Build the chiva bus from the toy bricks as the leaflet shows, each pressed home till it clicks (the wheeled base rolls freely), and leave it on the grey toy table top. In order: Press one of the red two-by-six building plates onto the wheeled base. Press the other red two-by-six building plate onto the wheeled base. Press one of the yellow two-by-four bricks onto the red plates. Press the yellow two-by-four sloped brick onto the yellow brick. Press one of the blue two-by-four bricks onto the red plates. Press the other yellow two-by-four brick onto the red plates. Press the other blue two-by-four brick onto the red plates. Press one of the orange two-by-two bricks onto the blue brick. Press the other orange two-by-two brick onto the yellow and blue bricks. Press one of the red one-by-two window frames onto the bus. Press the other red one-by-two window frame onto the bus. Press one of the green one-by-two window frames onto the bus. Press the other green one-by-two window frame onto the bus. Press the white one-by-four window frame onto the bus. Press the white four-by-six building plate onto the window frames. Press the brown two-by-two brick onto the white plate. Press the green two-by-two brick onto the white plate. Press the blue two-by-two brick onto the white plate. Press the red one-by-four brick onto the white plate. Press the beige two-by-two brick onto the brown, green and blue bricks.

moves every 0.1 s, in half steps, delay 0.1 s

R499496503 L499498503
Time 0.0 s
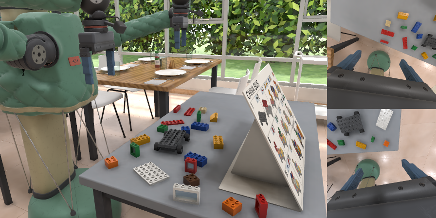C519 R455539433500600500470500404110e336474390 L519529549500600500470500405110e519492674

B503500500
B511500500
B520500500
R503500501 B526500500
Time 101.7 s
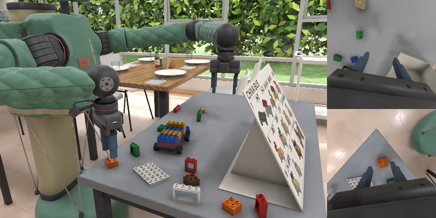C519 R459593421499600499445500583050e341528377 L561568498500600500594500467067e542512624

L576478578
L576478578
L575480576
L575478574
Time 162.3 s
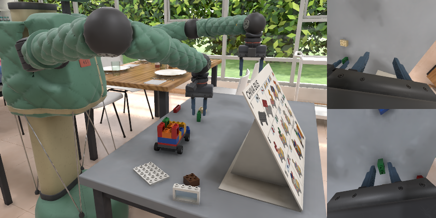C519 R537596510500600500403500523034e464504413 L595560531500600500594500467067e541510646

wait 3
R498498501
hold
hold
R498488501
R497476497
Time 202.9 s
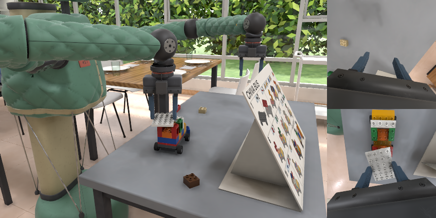C519 R500571436500600500599500488056e387503377 L595560531500600500594500467067e541510646

R521510563500528500500e568482516
R514508546500522500500e551488512
R510504533502516499500
R504500520
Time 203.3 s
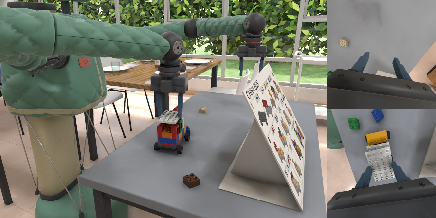C519 R505573448500600499595500469056e399499380 L595560530500600500594500467067e541510646

R501498508500502500500
hold
hold
hold
hold
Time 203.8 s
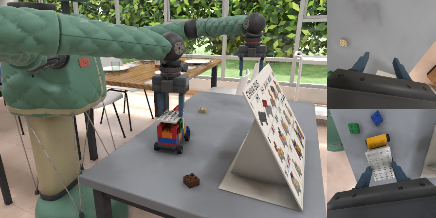C519 R505573449500600500595500467056e401498380 L595560531500600500594500467067e541510646

hold
R496500502
R497504503
R497506503
R499506503
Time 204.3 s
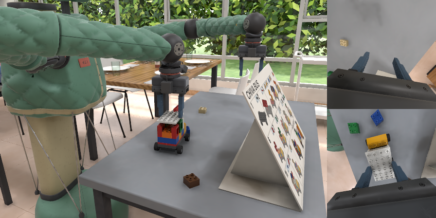C519 R505574449500600500595500467056e401499380 L595560531500600500594500467067e541510646

R498504501
R501504502
R501502502
R501502502
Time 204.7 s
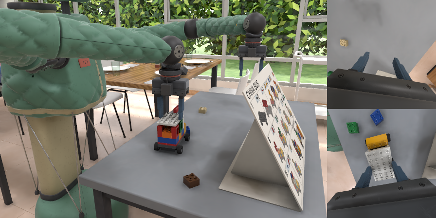C519 R505576449500600500595500467056e401499380 L595560530500600500594500467067e541510646

R501508502
R499518503
R498528501
R498536501
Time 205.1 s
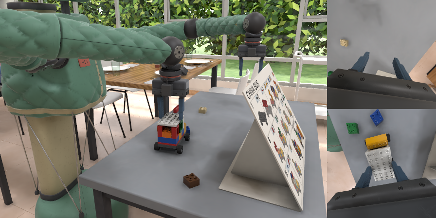C519 R505576449500600500595500467056e402500380 L595559531500600500594499467067e541510646

R497534499
hold
R497522499
R498514501
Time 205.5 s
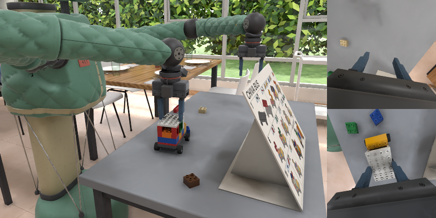C519 R505577449500600500595500467056e402500380 L595560531500600500594500467067e541510645

R498506501
R498498501
hold
hold
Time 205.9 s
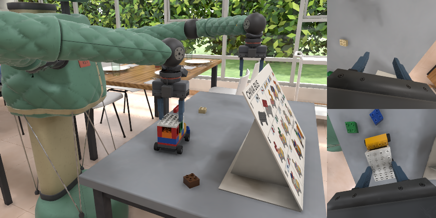C519 R505577449500600500595500467056e402501380 L595560530500600500594500467067e541511645

hold
hold
R499496503
hold
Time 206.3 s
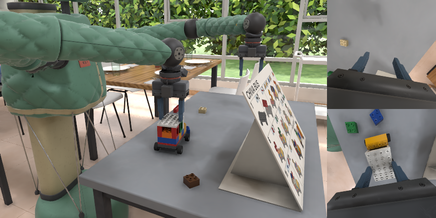C519 R505577449500600500595500467056e402501380 L595560531500600500594500467067e541510646

R499498503
R499500503500500500511
hold
R499502503
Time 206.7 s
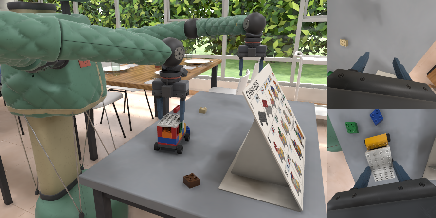C519 R505577449500600500595500467067e402501380 L595559531500600500594500467067e541510646

hold
hold
hold
R499482503
R499470498499498498483e506488504
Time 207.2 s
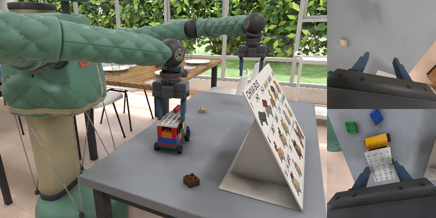C519 R505578449500600500595500467067e402501380 L595560530500600500594500467067e541510646

R503470477499490498500
R508478455500480500500
R513488435500474500500
R515496430500470500500
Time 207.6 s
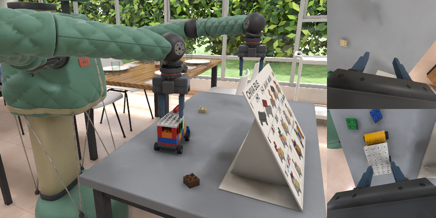C519 R506573445500600500597500474050e399500379 L595560531500600500594500467067e541510646

R516506427500468500500
R516514427498468501500e499510498
R516524423498466501500
R515530425499466498500
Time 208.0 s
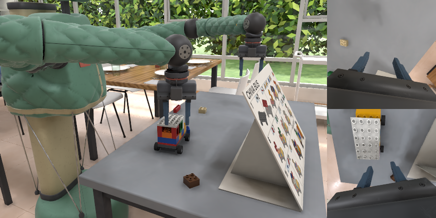C519 R510575429500600500600500496050e395503378 L595560530500600500594500467067e541510646

R514538428499466498500
R515540425499466498500
R516542427498464501500e515514500
R513540431498466501500
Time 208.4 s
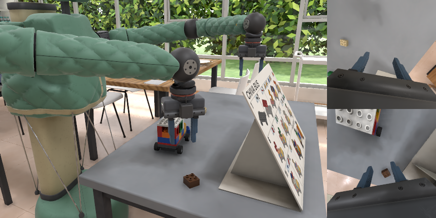C519 R513583413500600500598500521050e393507377 L595560530500600500594500467067e541510646

R513536442499470498500
R510532449499476498500
R506520464499482498500
R505514476500486500500
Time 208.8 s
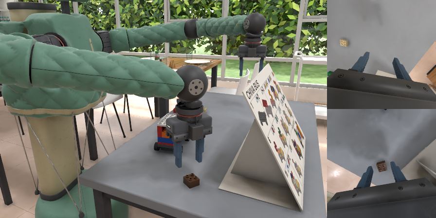C519 R516591400500600500591500542050e393510377 L595560530500600500594500467067e541510646

R502506490
R501500497
hold
hold
